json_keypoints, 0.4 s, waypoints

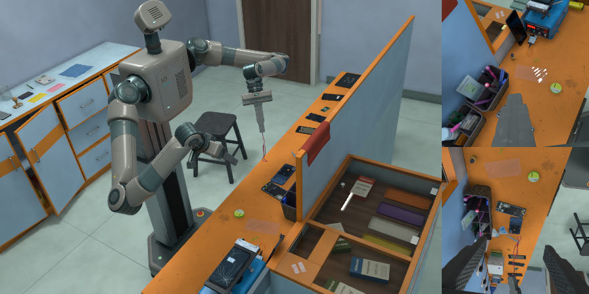R 503 -193 1202, 3 62 -79, -100 4 0, 90. L 498 102 1148, 38 -44 -82, -80 -60 -5, 0. Camera 1283 -1151 2140, -52 63 -58, 82 56 -12
{"right": {"points": [500.2, -267.3, 1296.6, 558.2, -195.6, 1202.2, 448.5, -190.9, 1202.2]}, "left": {"points": [453.0, 154.8, 1245.9, 490.0, 96.1, 1147.5, 506.0, 108.1, 1148.5]}}

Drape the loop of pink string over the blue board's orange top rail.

{"right": {"points": [500.0, -268.0, 1296.5, 558.3, -196.3, 1202.2, 448.1, -191.6, 1202.2]}, "left": {"points": [453.0, 154.7, 1245.9, 489.9, 96.0, 1147.5, 506.1, 108.1, 1148.5]}}
